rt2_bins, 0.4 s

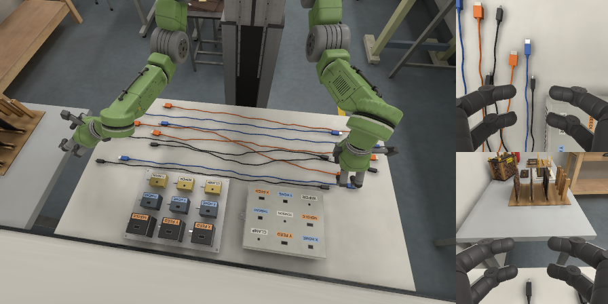R 582 -520 985, 1 -87 -49, -100 -1 0, 36, tips 18 -26 131, 18 26 131, -18 26 131, -18 -26 131. L 577 342 972, 0 20 -98, 100 1 0, 36, tips 18 26 130, 18 -26 131, -18 -26 131, -18 26 131. Base. Camera 873 53 1580, -46 -9 -89, -15 99 -3

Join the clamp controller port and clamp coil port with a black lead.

0 126 126 128 128 128 128 183 128 128 128 128 128 128 128 128 128 128 128 128 126 126 130 128 127 128 182 128 128 128 128 128 128 128 128 128 128 128 128 135 134 129
